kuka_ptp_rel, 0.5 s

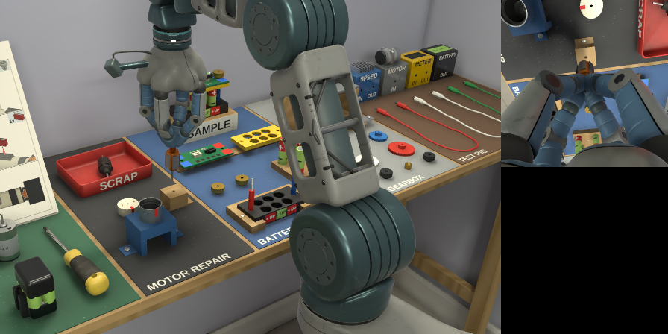R joints -6 12 23 76 -1 80 53, 650 -30 139, 0 0 -100, 53 -85 0, 0, tips 0 -7 158, 9 0 157, 0 9 158, -9 0 158. Torso joints 477. Base. Camera -145 540 639, 63 -60 -49, -67 -74 5

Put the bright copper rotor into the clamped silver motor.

PTP_REL {A1 -6.53, A2 -0.39, A3 -12.08, A4 9.41, A5 -0.27, A6 2.68, A7 7.20}
SET_thumb({thumb_x 0.0, thumb_y 3.6, thumb_z -2.6})
SET_index({index_x -4.5, index_y 0.0, index_z -2.9})
SET_middle({middle_x 0.0, middle_y -5.4, middle_z -4.0})
SET_ring({ring_x 5.3, ring_y 0.0, ring_z -3.9})
